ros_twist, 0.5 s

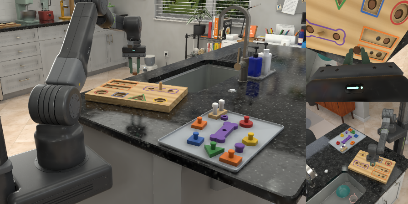R 612 403 115, 0 -1 -100, -78 63 0, 23. Base. Camera -248 -881 531, 56 75 -35, 80 -60 -1

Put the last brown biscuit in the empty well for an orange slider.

twist: {linear: {x: -0.059, y: 0.202, z: -0.060}, angular: {x: 0.01, y: -0.01, z: -0.37}}
gripper: {position: 0.019}
cmd_vel: {linear: {x: 0.000, y: 0.000}, angular: {z: 0.000}}
